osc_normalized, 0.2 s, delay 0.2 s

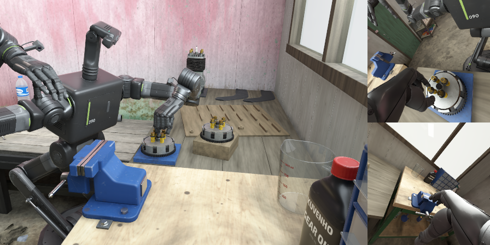R 330 -378 303, 34 0 -94, 94 1 34, 96, tips 15 -12 123, 21 106 124, 4 106 125, -13 107 122, -28 104 102. L 463 -1 105, 0 0 -100, 39 92 0, 11, tips 14 -31 124, 14 -70 127, 6 -44 74, -10 -40 66, -22 -39 59. Base. Camera 1057 -905 541, -46 82 -34, 87 50 2

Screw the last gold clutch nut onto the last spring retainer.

[0.002, -0.001, -0.001, 0.000, 0.000, 0.000, -1.00, 0.000, 0.000, 0.000, 0.000, 0.000, 0.000, 0.000, 0.000, 0.000, 0.000, 0.000, 0.000, 0.000, 0.000, 0.000, 0.054, -0.028, 0.000, 0.000, 0.000, 0.000, 0.83, 0.000, 0.000, 0.000, 0.000, 0.000, 0.000, 0.000, 0.000, 0.000, 0.000, 0.000, 0.000, 0.000, 0.000, 0.000, -0.001, 0.001, 0.001]
